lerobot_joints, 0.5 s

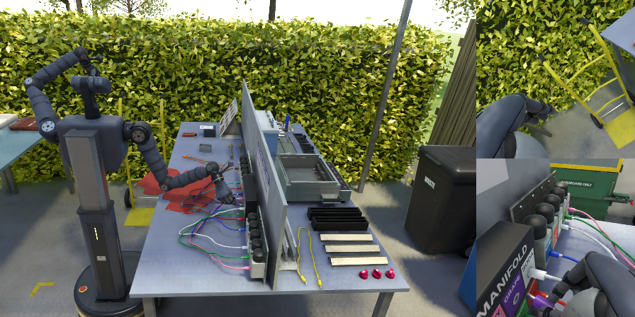R joints -1 18 106 104 148 81 -99, -129 -727 126, -2 -56 -83, -100 4 0, 0, tips 20 35 124, 16 56 126, 7 45 62, -10 44 55, -22 42 50. L joints 129 33 -82 85 91 -99 52, 530 142 589, 0 0 -100, -100 0 0, 96, tips 15 12 123, 21 -106 124, 4 -106 125, -13 -107 122, -28 -104 102. Torso joints 760. Base. Camera -1493 -630 1081, 89 -7 -45, -6 -100 4
{"right_j1.pos": -1.1, "right_j2.pos": 18.1, "right_j3.pos": 105.5, "right_j4.pos": 104.2, "right_j5.pos": 147.6, "right_j6.pos": 81.3, "right_j7.pos": -99.2, "right_grip.pos": 0, "right_thumb_x.pos": 20.4, "right_thumb_y.pos": 35.1, "right_thumb_z.pos": 124.4, "right_index_x.pos": 16.1, "right_index_y.pos": 55.5, "right_index_z.pos": 125.5, "right_middle_x.pos": 6.7, "right_middle_y.pos": 45.0, "right_middle_z.pos": 62.1, "right_ring_x.pos": -9.8, "right_ring_y.pos": 43.7, "right_ring_z.pos": 55.2, "right_little_x.pos": -22.4, "right_little_y.pos": 41.7, "right_little_z.pos": 50.3, "left_j1.pos": 128.7, "left_j2.pos": 33.0, "left_j3.pos": -82.1, "left_j4.pos": 85.1, "left_j5.pos": 90.8, "left_j6.pos": -98.9, "left_j7.pos": 52.4, "left_grip.pos": 100, "left_thumb_x.pos": 15.1, "left_thumb_y.pos": 12.0, "left_thumb_z.pos": 123.1, "left_index_x.pos": 21.1, "left_index_y.pos": -105.7, "left_index_z.pos": 124.2, "left_middle_x.pos": 4.0, "left_middle_y.pos": -106.2, "left_middle_z.pos": 125.3, "left_ring_x.pos": -12.5, "left_ring_y.pos": -106.9, "left_ring_z.pos": 121.5, "left_little_x.pos": -28.1, "left_little_y.pos": -104.4, "left_little_z.pos": 102.2, "t1.pos": 760.5, "forward.pos": 0.0, "left.pos": 0.0, "turn_left.pos": 0.0}

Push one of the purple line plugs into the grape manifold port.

{"right_j1.pos": -1.1, "right_j2.pos": 18.1, "right_j3.pos": 105.4, "right_j4.pos": 104.3, "right_j5.pos": 147.5, "right_j6.pos": 81.3, "right_j7.pos": -99.2, "right_grip.pos": 0, "right_thumb_x.pos": 16.4, "right_thumb_y.pos": 50.1, "right_thumb_z.pos": 119.4, "right_index_x.pos": 19.1, "right_index_y.pos": 38.6, "right_index_z.pos": 118.5, "right_middle_x.pos": 6.7, "right_middle_y.pos": 45.1, "right_middle_z.pos": 62.1, "right_ring_x.pos": -9.9, "right_ring_y.pos": 43.9, "right_ring_z.pos": 55.1, "right_little_x.pos": -22.1, "right_little_y.pos": 41.6, "right_little_z.pos": 50.3, "left_j1.pos": 128.7, "left_j2.pos": 33.0, "left_j3.pos": -82.1, "left_j4.pos": 85.1, "left_j5.pos": 90.7, "left_j6.pos": -98.9, "left_j7.pos": 52.3, "left_grip.pos": 100, "left_thumb_x.pos": 15.1, "left_thumb_y.pos": 12.0, "left_thumb_z.pos": 123.1, "left_index_x.pos": 21.1, "left_index_y.pos": -105.6, "left_index_z.pos": 124.2, "left_middle_x.pos": 4.0, "left_middle_y.pos": -106.2, "left_middle_z.pos": 125.3, "left_ring_x.pos": -12.5, "left_ring_y.pos": -106.9, "left_ring_z.pos": 121.5, "left_little_x.pos": -28.1, "left_little_y.pos": -104.4, "left_little_z.pos": 102.2, "t1.pos": 760.5, "forward.pos": -0.1, "left.pos": 0.0, "turn_left.pos": 0.0}
